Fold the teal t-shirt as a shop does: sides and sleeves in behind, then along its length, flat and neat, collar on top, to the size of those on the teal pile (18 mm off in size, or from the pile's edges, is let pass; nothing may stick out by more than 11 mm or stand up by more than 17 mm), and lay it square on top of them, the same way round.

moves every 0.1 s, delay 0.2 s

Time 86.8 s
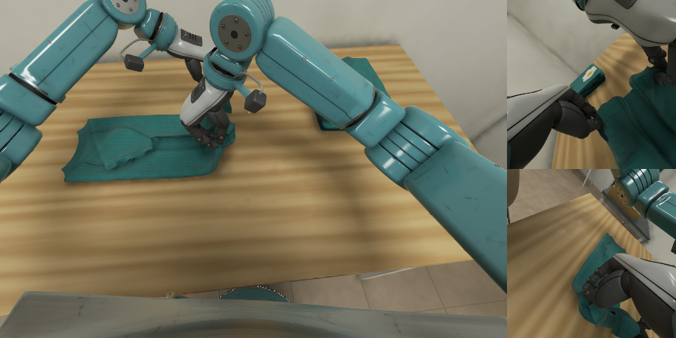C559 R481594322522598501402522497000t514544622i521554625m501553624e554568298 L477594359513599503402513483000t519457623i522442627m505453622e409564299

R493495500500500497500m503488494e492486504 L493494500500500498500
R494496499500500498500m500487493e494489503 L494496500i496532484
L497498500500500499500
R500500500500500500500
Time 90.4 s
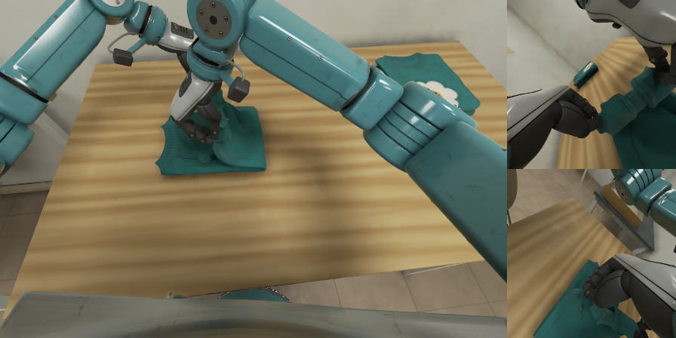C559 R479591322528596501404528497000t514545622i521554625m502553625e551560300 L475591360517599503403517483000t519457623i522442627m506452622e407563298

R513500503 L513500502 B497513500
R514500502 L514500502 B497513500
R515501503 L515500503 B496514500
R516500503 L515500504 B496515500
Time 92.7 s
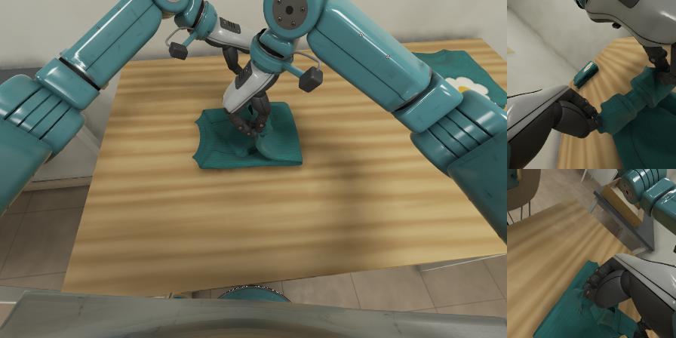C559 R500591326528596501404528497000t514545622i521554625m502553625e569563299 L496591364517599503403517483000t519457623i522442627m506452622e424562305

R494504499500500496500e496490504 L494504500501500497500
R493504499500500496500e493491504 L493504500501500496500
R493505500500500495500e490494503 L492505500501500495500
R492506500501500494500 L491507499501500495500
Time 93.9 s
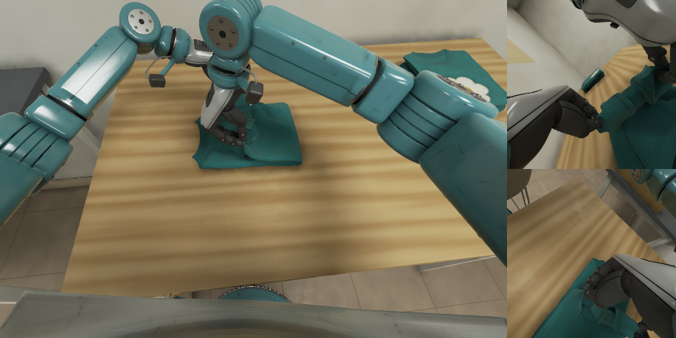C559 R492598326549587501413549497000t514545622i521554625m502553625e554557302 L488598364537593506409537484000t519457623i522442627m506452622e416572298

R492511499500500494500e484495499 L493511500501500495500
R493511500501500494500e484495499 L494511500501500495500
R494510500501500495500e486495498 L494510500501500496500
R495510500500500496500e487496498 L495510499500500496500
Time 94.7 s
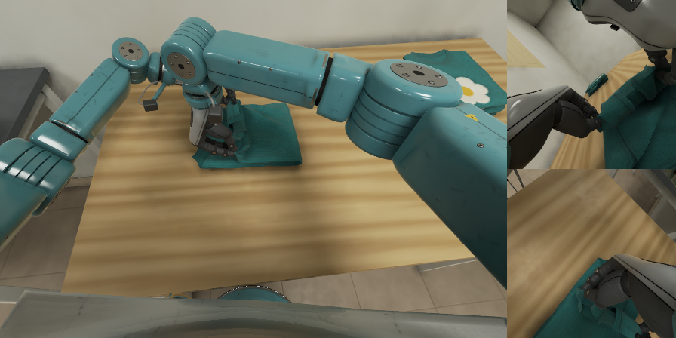C559 R487607326563578502422563497000t514545622i521554625m502553625e540552301 L483607363549587509415550485000t519456623i522441627m506452622e414579293

hold
hold
hold
hold
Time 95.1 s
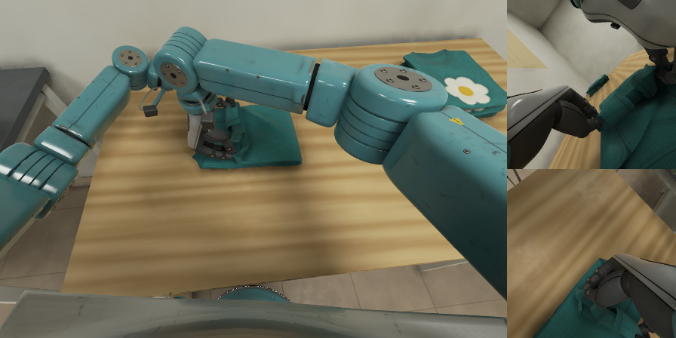C559 R486609326566575503425566498000t514545622i521554625m502553625e537553300 L482609363552585509416552485000t519456623i522441627m506452622e415581292

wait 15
R498501500499500499500 L498501500500500499500
R496502500 L497502499501500498500
R494503499500499498500 L496503498501500498500
R494503499 L495503498501500498500
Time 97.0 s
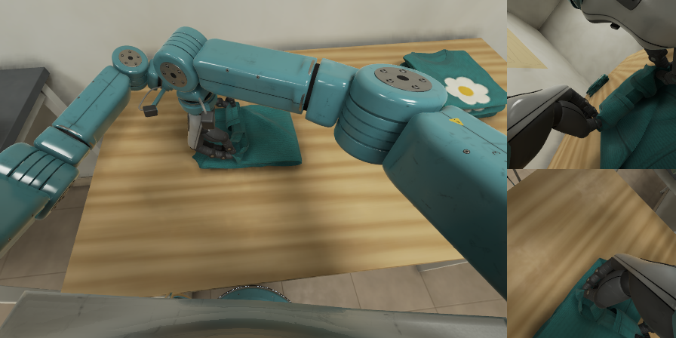C559 R486609326566575503425566498000t514545622i521554625m502553625e536553300 L482609363552585509416552485000t519456623i522441627m506452622e415581292

R494503499500500498500 L495502499500500498500
R495502500t506532481 L496502499500500498500
R496500500t505524488i498481491m502492496 L497501499t500474486i497525488m499503498
R497499500t503506498i499493497m502499499 L497500499t497492497i498513495m499497501
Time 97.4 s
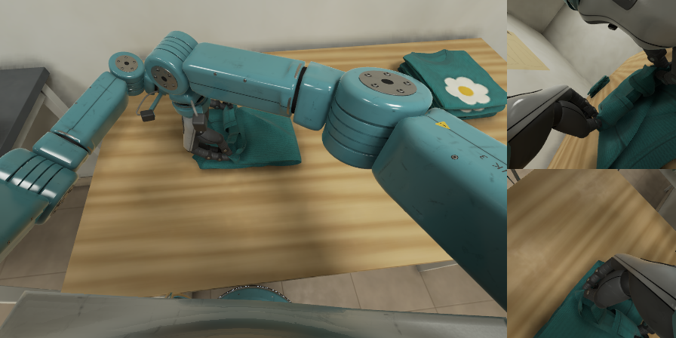C559 R483610325568573502427568497000t514545622i521554625m502553625e532553298 L480610363554583510418555485000t519456623i522441627m506452622e414582290

R497498500t501491502i500505500m501506500 L497499500t496508501i499501498m499489503
R497498500i499503500m501504500 L497498500t496507501i499503498m499490503
R498498500t502485502i499508500m501508500 L497498500t495513501i499497498m499485503
R498498500t501492501i500504500m501503500 L498498500t497507501i500499499m499495501
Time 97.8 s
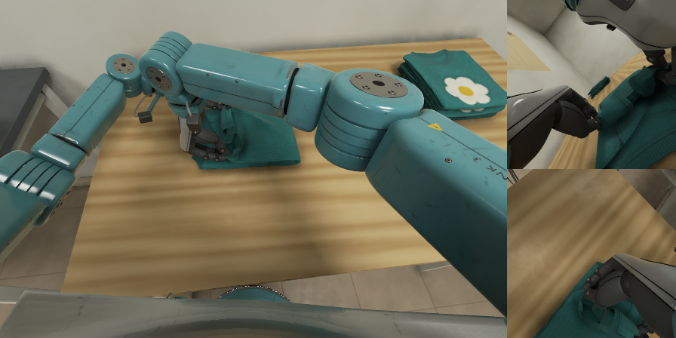C559 R482610325568573502427568497000t514543623i522555625m503555625e530553297 L479610362555583510419556486000t519458623i522441627m505450623e413582290

R498498500t500492500i500507500m500507500 L498499500t499509500i500493500m500493500
R497498500t500498500i500503500m500502500 L497499500t501502500i500497501m500499500
Rt500495500i500506500m500506500 L497499500t501505500i500493501m500495500
R498498499t500498500i500503500m500503500 L497499499t501501500i500497500m500498500
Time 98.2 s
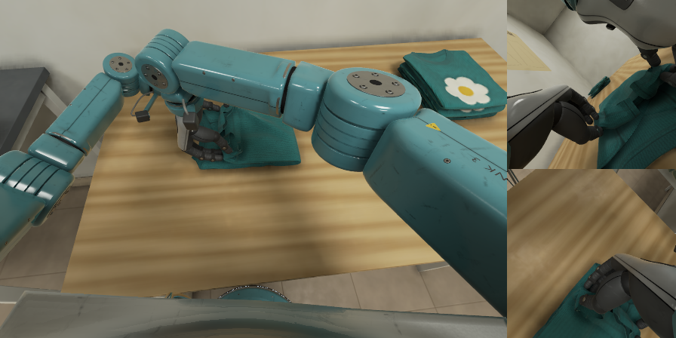C559 R481609325568573502427568497015t515531624i521561625m504561625e529552297 L478610362555583510419556486015t514469625i521440625m504438625e412582290

R498498499t500494500i500506500m500506500 L497498499t500506500i500494500m500494500
R497498500t500498500i500502500m500502500 L497498500t500501500i500499500m500499500
R497498500t500494500i500506500m500506500 L497499500t500506500i500494500m500494500
Rt500497500i500502500m500502500 L497499500t500502500i500498500m500498500
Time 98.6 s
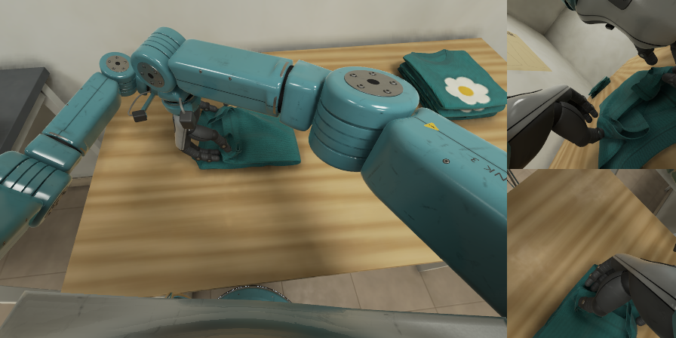C559 R480609325568573502427568497024t515527624i521567625m504567625e528551297 L476609362555583510419556486024t515472624i521434625m504434625e412582289

R498499500t500493500i500506500m500506500 L497499499t500507500i500493500m500493500
R498498500t500497500i500502500m500502500 L497499500t500502500i500499500m500499500
R497498499t500494500i500506500m500506500 L497499500t500507500i500494500m500494500
R498498500 L498498500i500495500m500495500
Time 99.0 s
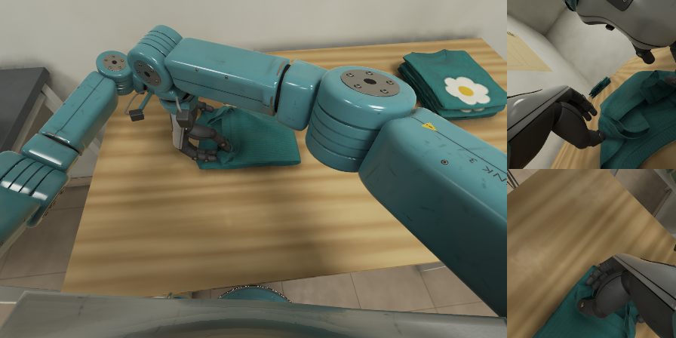C559 R479608325568573502427568497034t515522624i521571625m504571625e527551296 L475608362555583510419556486033t515477624i521429626m504429625e411582289

R497497500500500502500t500496500i500504500 L497497499500500501500
R495495499500500504500 L495496499499500503500
R493494499500500506500 L494495499499500505500
R492493499499500508500e509495505 L492493500499500506500
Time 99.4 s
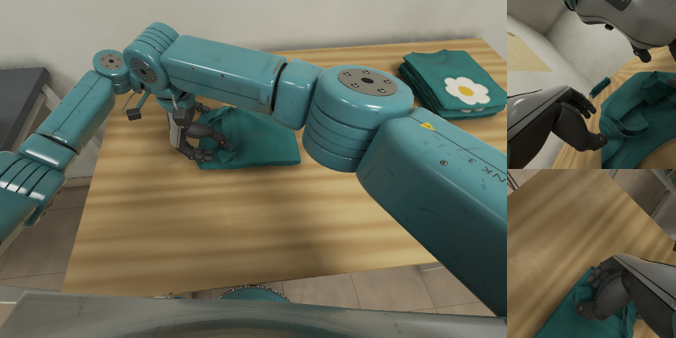C559 R478607325568573502427568497044t515517624i521577625m504577625e526550296 L474608362555583510419556486044t515483624i521424626m504424625e410581289

R492492499499500509500e510493506 L491492499499500506500
R493492500500500508500e510494505 L492492499499500506500
R494494499500500507500 L493493499499500505500
R495495499500500505500 L495496500499500504500
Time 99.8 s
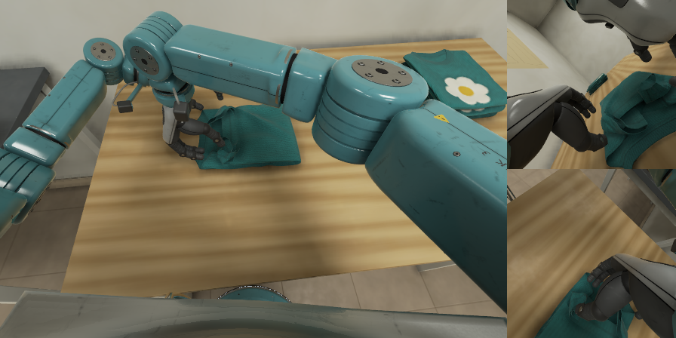C559 R474604324559581502419559496046t515516624i521578625m504577625e529549298 L470605362548587509414549485046t515484624i521422626m504422625e407579289

R497497500 L497498500
R499499500500500501500 L499499500
hold
hold
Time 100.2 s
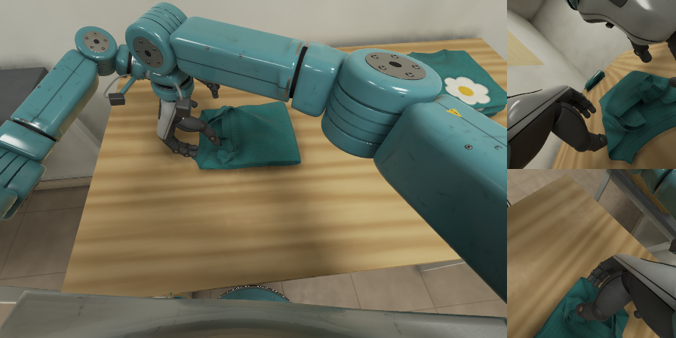C559 R472602324553585502415553497046t515516624i521578625m504577625e532548299 L468603361543590508411543484046t515484624i521422626m504422625e405576290

R503498499500502501500t500498500i500502500m500503500 L501498500500498501500t501502500i500498500m500498500
R508497497500504503500t500492500i500508500m500508500e517496507 L502497499500497501500t501508500i500493500m500493500
R512496496500505504500t500487500i500513500m500514500e525493509 L502497498499496502500t500513500i500487500m500488500
R514495496500505504500t500483500i500517500m500517500e527495508 L503496498499495502500t500517500i500484500m500484500
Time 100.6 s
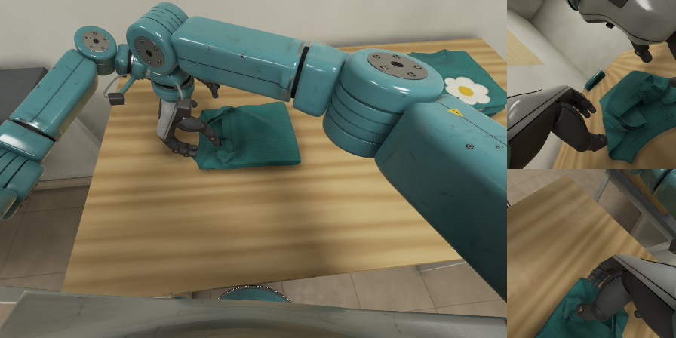C559 R472602324552585502415552497047t515516624i521578625m504578625e533548299 L468603361542590508411543483047t515484624i521422626m504422625e405576290

R515494495500506505500t500482500i500518500m500518500 L502496499499494503500t500518500i500482500m500482500
R517493495500507506500t500485499i500511500m500514500 L503495499499494503500t500515499i500486499m500485500
R519493495501508507500i500506500 L504495498499493503500i500492499e492494498
R521493495501508507500i500503499 L504495498499493503500t500504499
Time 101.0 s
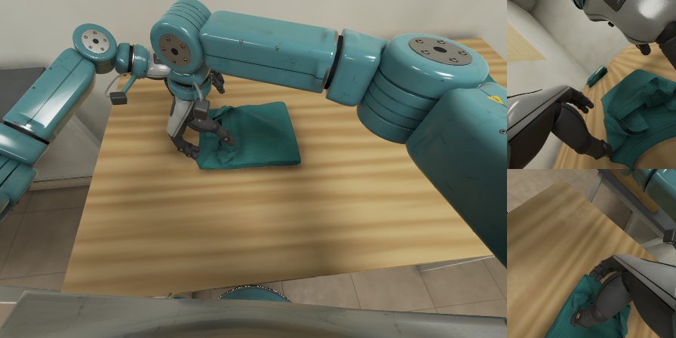C559 R478600322546589498411546504083t515498625i521596626m504596625e545546303 L469601361538592510411540476081t515501625i521404626m504405626e402576288

R522494495500509507500 L504495497499492503500
R524495495500510507500 L505496497498492504500
R526497496501511507500i500501500 L506497497498491504500
R527498497502511506500e538510493 L507497497499490504500
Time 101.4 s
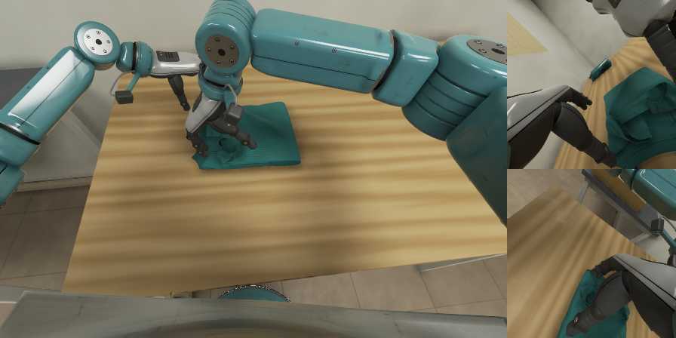C559 R485597320537593495408538514096t515490624i521603625m504604625e560548304 L470600360534593512412536468096t515510624i521397625m504396626e399574287

R528499499502512505500 L506499496498490503500
R528500499502513504500 L506500496498489502500
R529500499503514504500 L508500496497488502500
R529500499503515503500 L509501495497488503500
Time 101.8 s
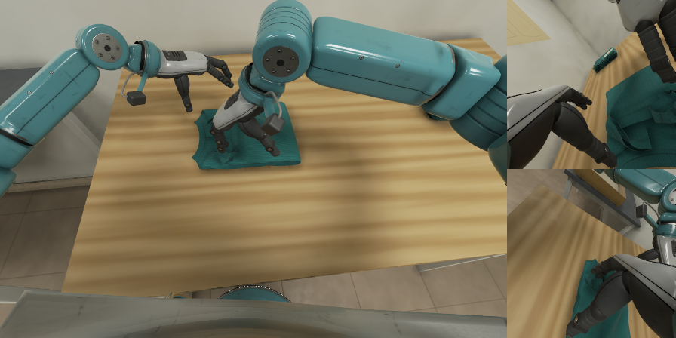C559 R497596318526596492409527533096t515490623i521605625m504604625e577551301 L472599359525596514417529453096t515511624i521396625m504396626e397573287

R530500499503515503500 L510500495497488503500
R530501498503514503500 L510500494497488502500
R530500498503514503500 L510500494497488502500
R529500499503514503500 L511501494497487503500
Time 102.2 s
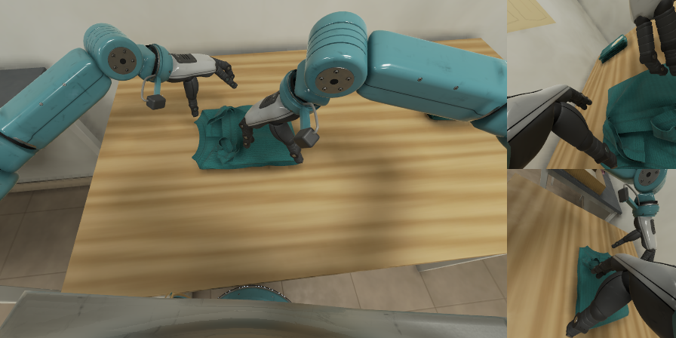C559 R509596318518598492418520553096t515490623i521604625m504604625e592553295 L476599357519597514426523437096t515511624i521396625m504396626e398573287

R528500499503513503500 L512501494497487503500
R528500499503513503500 L511501494498487502500
R527500499502513503500 L511501494498487502500
R526500499502512503500 L511501494497487503500
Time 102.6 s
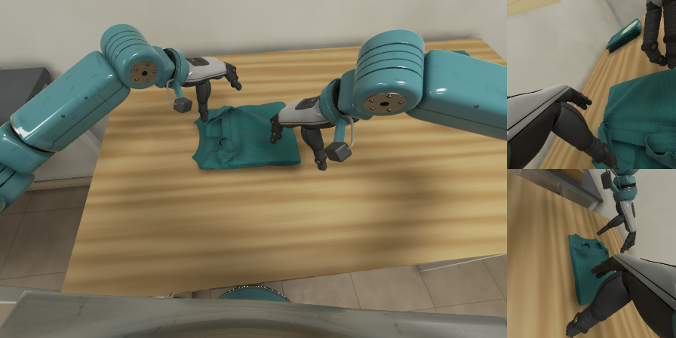C559 R522596317512599493429513570096t515490623i521604625m504604625e604554287 L480599354513598512438518424096t515511624i521396625m504396626e402575289

R524501499503511503500 L511501495497486503500
R523500499503510503500 L511501495497487503500
R521500499502510502500 L511501495497487502500
R519500499502509502500 L511501495497487501500
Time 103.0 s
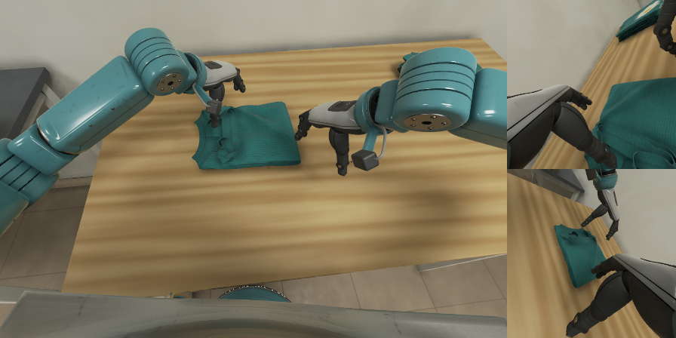C559 R533596317506600496443507582096t515490623i521604625m504604625e614555278 L485600352507599511454512412096t515511624i521396625m504396626e409578291

R517500499501508502500 L511503495498488501500
R516500500501507502500 L511503495498488501500
R513500500501506501500e509494488 L511504495497488500500e518501505
R510501499501505501500 L511504495497489500500
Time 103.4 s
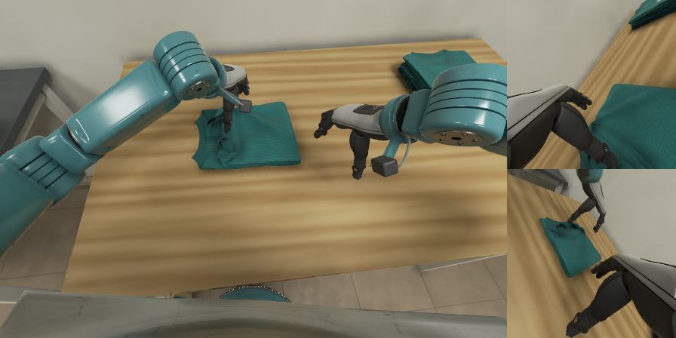C559 R541596317502600498454502589096t515490623i521604625m504604625e620554270 L489600349503600507472508404096t515511624i521396625m504396626e418579294

R506500500 L509505495498489501500
R502500500 L508505496498489501500
L507506497498490500500
L506506498498491500500
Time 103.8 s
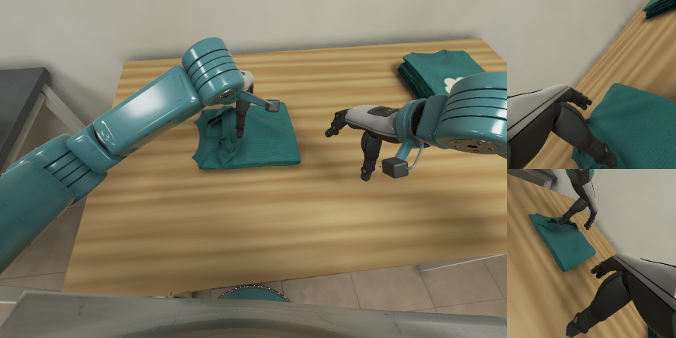C559 R546596317500600499461500592096t515490623i521604625m504604625e623553266 L494602347501600504489504401096t515511624i521396625m504396626e426580296

L505506498498491501500
L504506499498492501500
L503508499499495500500
L501509500500497500500
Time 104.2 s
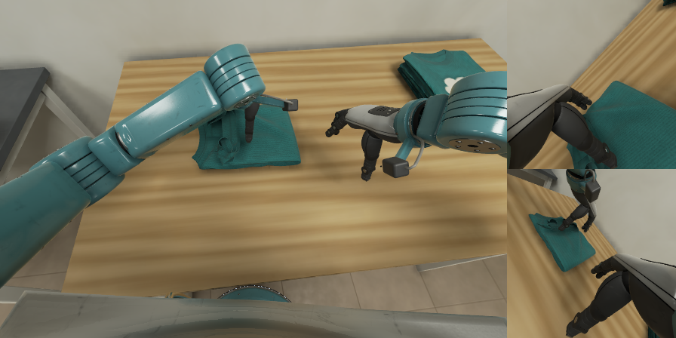C559 R546596317500600499461500592096t515490623i521604625m504604625e623553266 L496605346500600501503501400096t515511624i521396625m504396626e433581296

L500510500500498500500
L501510500
L501510500500499500500
L501509500
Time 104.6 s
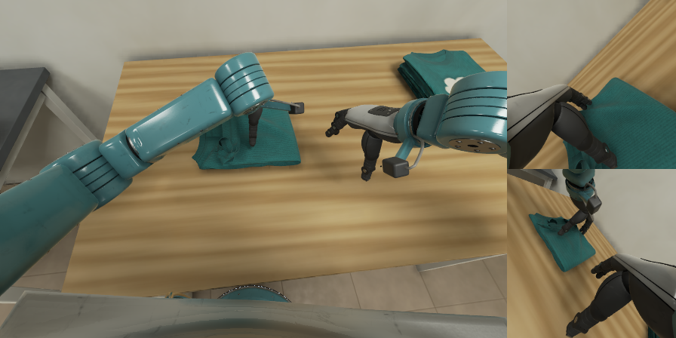C559 R546596317500600499461500592096t515490623i521604625m504604625e623553266 L497608346500600500509500400096t515511624i521396625m504396626e435583295

L500505500
hold
hold
hold
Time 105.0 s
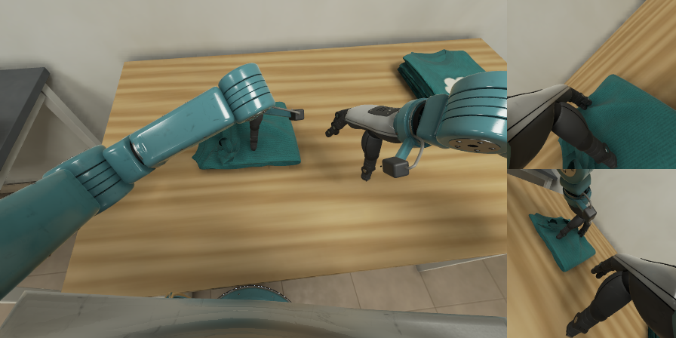C559 R546596317500600499461500592096t515490623i521604625m504604625e623553266 L497612346500600500510500401096t515511624i521396625m504396626e435584294

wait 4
L498501500
L496501500
L494501499501499500500
L493500499
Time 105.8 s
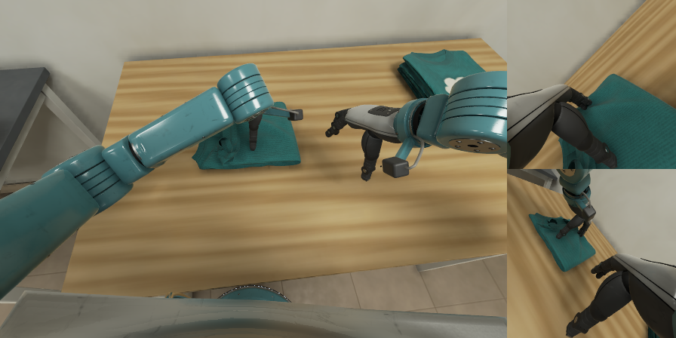C559 R546596317500600499461500592096t515490623i521604625m504604625e623553266 L497612346500600500510500401096t515511624i521396625m504396626e434584294

L492500499501500500500
L491501499502500500500
L490501499
L490501498501500500500
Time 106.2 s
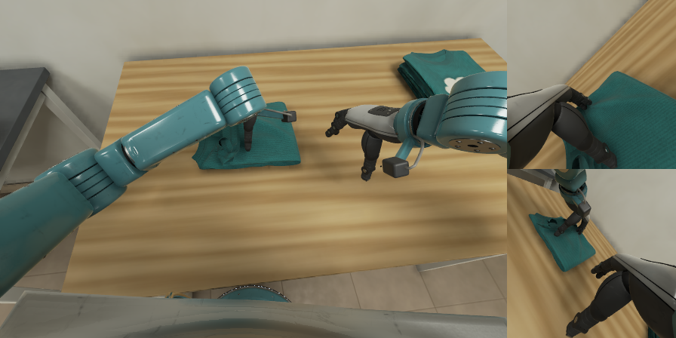C559 R546596317500600499461500592096t515490623i521604625m504604625e623553266 L493612345500600502511502401096t515511624i521396625m504396626e432585293

L489501499501500500500e487499499
L488501499
L487501499
L488501499
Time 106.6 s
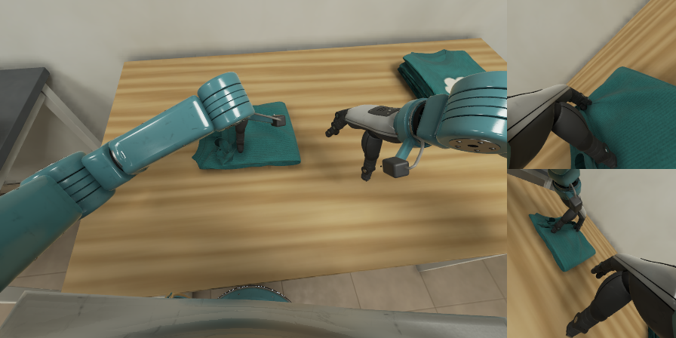C559 R546596317500600499461501592096t515490623i521604625m504604625e623553266 L489612345500600504511504401096t515511624i521396625m504396626e427585292

L488501499
L489501499
L489501499
L490501499
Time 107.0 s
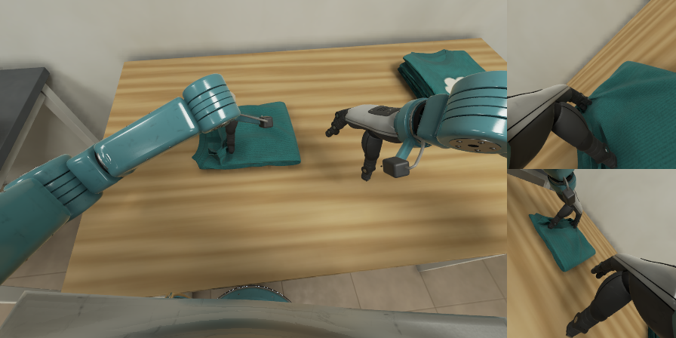C559 R546596317500600499461500592096t515490623i521604625m504604625e623552266 L484613345500600504511504401096t515511624i521396625m504396626e422586290

L491501499
L493500500
L494500500
L495501499
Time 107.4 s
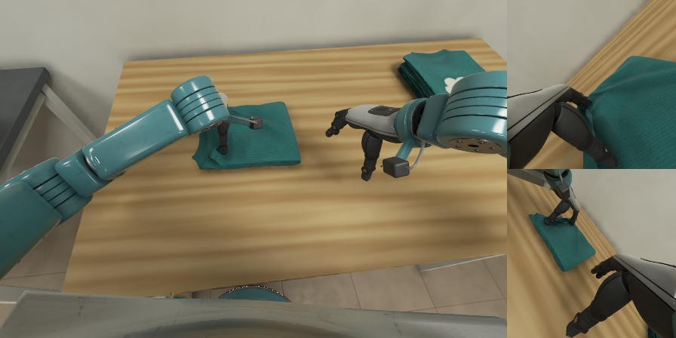C559 R546596317500600499461500592096t515490623i521604625m504604625e623552266 L480613344500600504511504401096t515511624i521396625m504396626e418586289

hold
hold
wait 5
L496500500
L491500500
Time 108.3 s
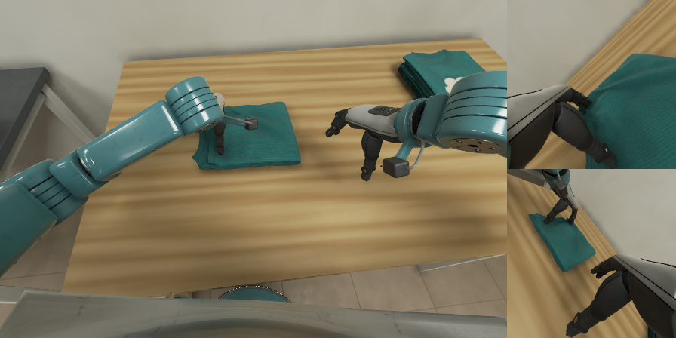C559 R546596317500600499461500592096t515490623i521604625m504604625e623552266 L478613344500600504511504401096t515511624i521396625m504396626e416586288

L489501499
L490501499
L490500499500500501500
L490501499
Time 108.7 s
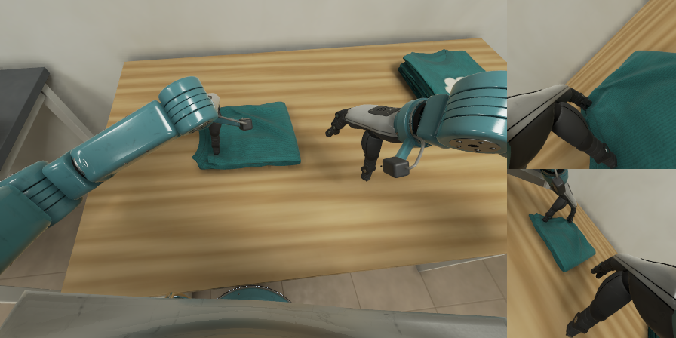C559 R546596317500600499461500592096t515490623i521604625m504604625e623552266 L475613344500600504511504401096t515511624i521396625m504396626e414586287

L490501499
L490501500
L490501500
L490500499
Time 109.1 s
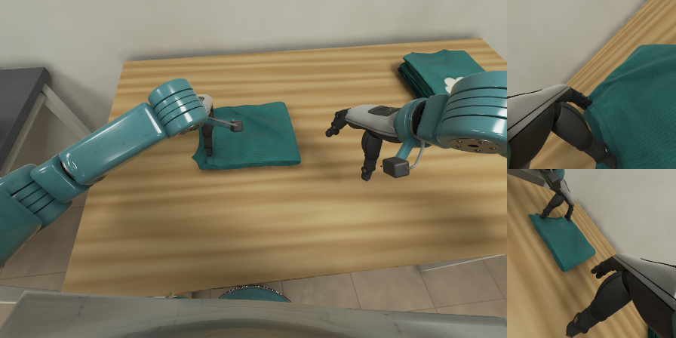C559 R546596317500600499461500592096t515490623i521604625m504604625e623553266 L471614343499600504511504401096t515511624i521396625m504396626e410585285

L491497499
L493494499
L494492499e493494502
L495492500
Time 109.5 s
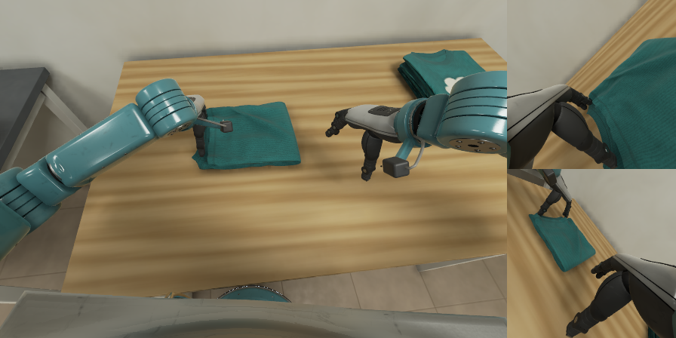C559 R546596317500600499461500592096t515490623i521604625m504604625e623552266 L467613343499600504511504401096t515511624i521396625m504396626e407585284

L497495500
hold
hold
hold
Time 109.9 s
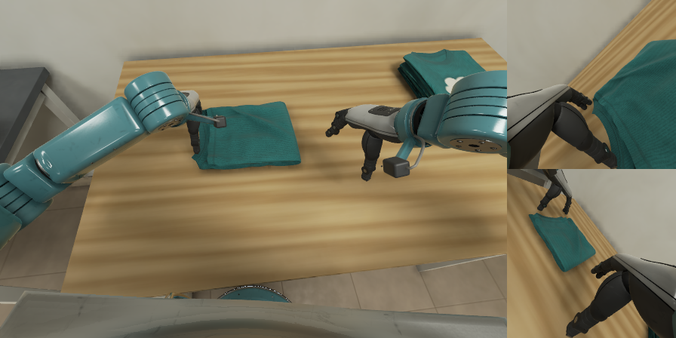C559 R546596316500600499461501592096t515490623i521604625m504604625e623552266 L465610343499600504511504401096t515511624i521396625m504396626e404583284

R500498500 L500498500
R500492500e498500497 L500492500e506501494
R500484500501500500500e497497494 L500484500501500500500e510498489
R500478499e496493493 L500478499e512492488
R500474499e495489495 L500474499e512488491
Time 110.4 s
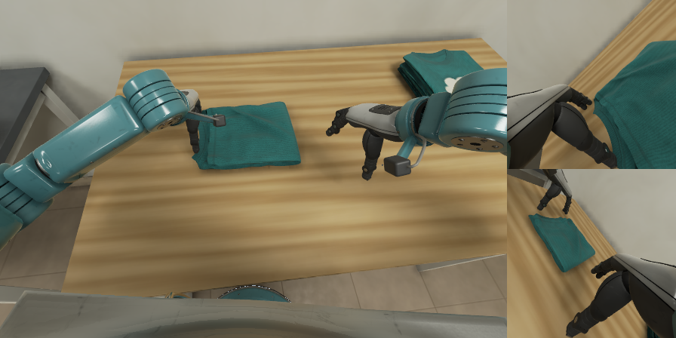C559 R546595317500600499461501592096t515490623i521604625m504604625e623553266 L464610343499600504511504401096t515511624i521396625m504396626e405584284

R500475500e496487496 L500475500e511486492
R500479500e496486495 L500479500e509485493
R500481500e496486495 L500481500e507484493
R500481500e496486495 L500481500e507484493
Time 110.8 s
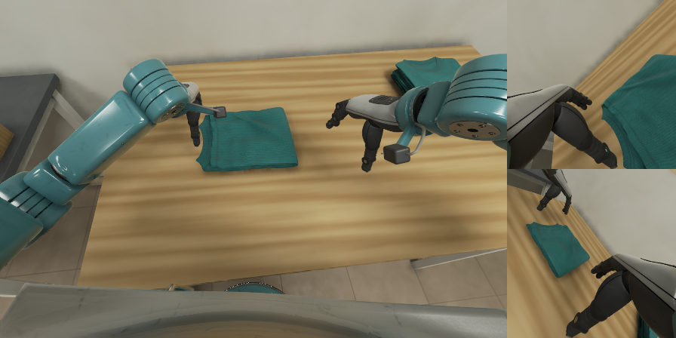C559 R546594321500600500461500592096t515490623i521604625m504604625e621558267 L465608347499600505511505401096t515511624i521396625m504396626e410588283

R500480500e496486496 L500480500e508484493
R500480500e496486496 L500479500e508484493
R500480500e496486496 L500480500e509484493
R500480501e495487496 L500481501e510485493
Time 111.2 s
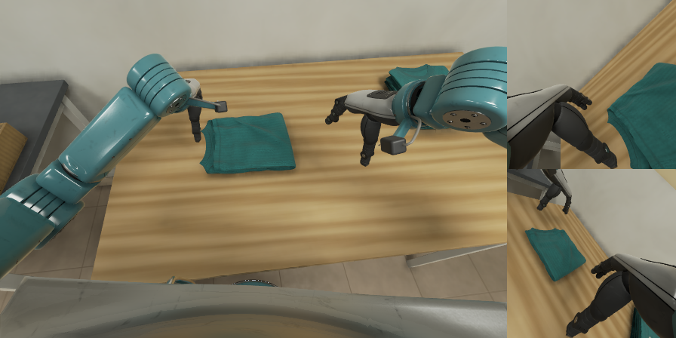C559 R546594324500600500461500592096t515490623i521604625m504604625e620561269 L465608350499600504511505401096t515511624i521396625m504396626e414591284

R500483501e495489496 L501484500e510486491
R500490500e495493495 L500490501e510490490
R500497500e496500496 L500497500499500500500e509498492
hold
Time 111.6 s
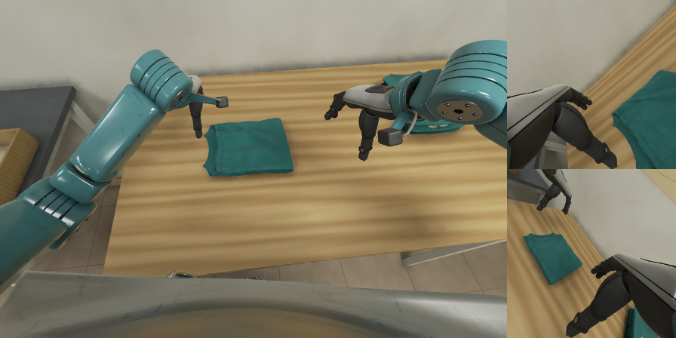C559 R546595327500600500461500592096t515490623i521604625m504604625e618563270 L465609353499600504511505401096t515511624i521396625m504396626e418592283

L500500500500500500500
R500499500500500500500
L500499500
hold
